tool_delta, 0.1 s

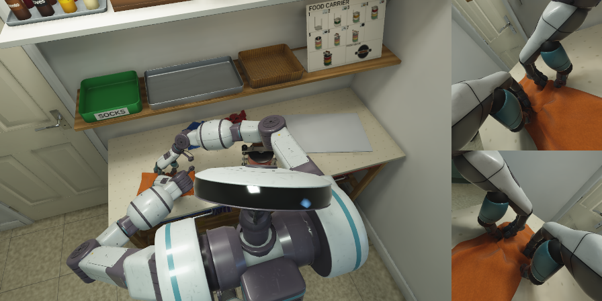R -340 1215 718, -8 100 -4, -93 -8 -35, 23, tips 23 40 151, 30 80 152, 6 86 153. L -335 1215 615, -9 100 3, 94 10 -34, 9, tips 23 -50 148, 30 -76 151, 6 -84 152. Base. Camera 2036, -2 81 58, 100 2 0

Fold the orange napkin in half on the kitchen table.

R500500501498500500479t501514496i500491498m500494499 L500499500501500500496t499499501i500502500m500504500 B500500500
